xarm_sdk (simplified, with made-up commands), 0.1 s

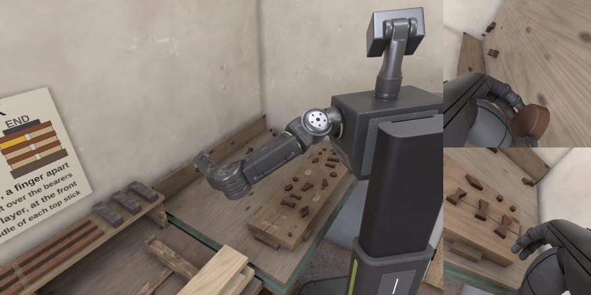R 371 -211 154, 4 2 -100, 86 50 4, 50, tips 13 8 104, 20 70 105, 5 71 106, -9 34 56, -18 33 50. L 347 553 110, 17 18 -97, -76 65 -1, 28, tips 13 -17 105, 20 -58 105, 5 -58 105, -8 -35 47, -18 -36 42. Base. Camera -684 523 837, 88 -2 -47, -8 -99 -11
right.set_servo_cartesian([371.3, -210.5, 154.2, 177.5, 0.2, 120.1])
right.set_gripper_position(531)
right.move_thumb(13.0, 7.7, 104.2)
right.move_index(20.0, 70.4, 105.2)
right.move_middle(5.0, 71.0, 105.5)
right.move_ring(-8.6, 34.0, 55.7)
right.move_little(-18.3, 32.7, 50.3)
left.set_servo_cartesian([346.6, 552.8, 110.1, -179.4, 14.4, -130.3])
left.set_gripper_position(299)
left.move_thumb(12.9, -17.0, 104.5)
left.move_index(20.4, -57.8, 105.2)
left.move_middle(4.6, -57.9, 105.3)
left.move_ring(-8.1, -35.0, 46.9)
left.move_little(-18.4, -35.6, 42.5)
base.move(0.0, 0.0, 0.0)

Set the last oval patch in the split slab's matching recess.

right.set_servo_cartesian([371.2, -210.4, 154.1, 177.5, 0.1, 120.1])
right.move_thumb(12.7, 8.2, 104.6)
right.move_index(20.0, 70.6, 105.2)
right.move_middle(4.9, 71.1, 105.5)
right.move_ring(-8.7, 34.0, 55.8)
right.move_little(-18.1, 32.7, 50.4)
left.set_servo_cartesian([351.2, 504.8, 109.3, -179.2, 14.3, -142.7])
left.set_gripper_position(142)
left.move_thumb(13.7, -32.6, 101.4)
left.move_index(18.8, -50.3, 104.0)
left.move_middle(5.2, -50.3, 103.1)
left.move_ring(-8.2, -34.7, 47.2)
left.move_little(-18.0, -35.1, 42.9)
